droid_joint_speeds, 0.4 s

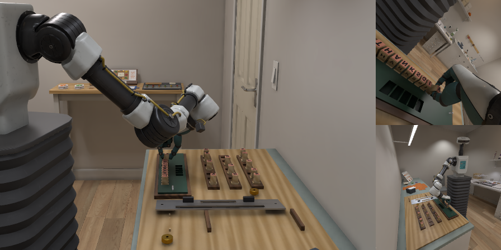R joints 18 39 80 86 -103 -102, 413 -347 65, 15 20 -97, -23 96 17, 5, tips 15 32 124, 16 60 126, 7 45 63, -10 43 56, -22 41 51. Torso joints 448. Base. Camera -928 -672 546, 95 18 -26, 18 -98 1

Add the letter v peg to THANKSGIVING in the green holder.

[-0.36, 0.17, 0.41, 0.07, 0.46, -0.10, 1.00, 0.000, 0.000, 0.000, 0.000, 0.000, 0.000, 0.000, 0.000, 0.000, 0.000, 0.000, 0.000, 0.000, 0.000, 0.000, 0.000, 0.000, 0.000, 0.000]
